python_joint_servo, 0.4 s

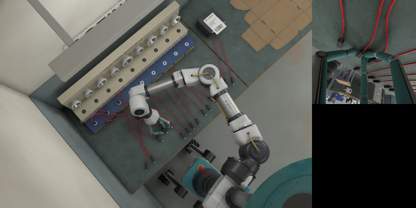R joints 95 28 -100 85 -68 100 -41, 438 -67 13, -53 -8 -84, 14 -99 0, 14, tips 0 -27 199, 5 3 199, -6 4 199. Torso joints 231. Base. Camera 381 68 1525, 12 -13 -98, -76 -64 0
arm.servo_j([1.665, 0.487, -1.746, 1.478, -1.189, 1.741, -0.720])
arm.gripper.move(0.014)
arm.move_thumb(0.000, -0.027, 0.199)
arm.move_index(0.005, 0.003, 0.199)
arm.move_middle(-0.006, 0.004, 0.199)
torso.move(0.231)
base.move(0.000, 0.000, 0.000)

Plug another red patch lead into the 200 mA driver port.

arm.servo_j([1.661, 0.486, -1.747, 1.476, -1.193, 1.737, -0.722])
arm.gripper.move(0.009)
arm.move_thumb(0.000, -0.022, 0.199)
arm.move_index(0.002, 0.001, 0.199)
arm.move_middle(-0.002, 0.002, 0.200)
